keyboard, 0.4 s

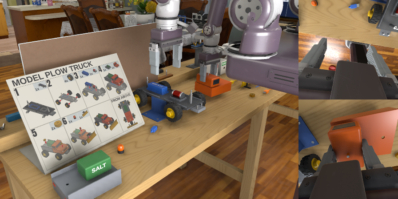R 270 426 1214, -1 100 0, 81 1 58, 57. L 50 258 844, -1 100 1, 72 0 69, 92. Base. Camera 1329, -1 40 91, 100 2 0

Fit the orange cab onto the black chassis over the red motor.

R> a27 r43 s26 e16 x10
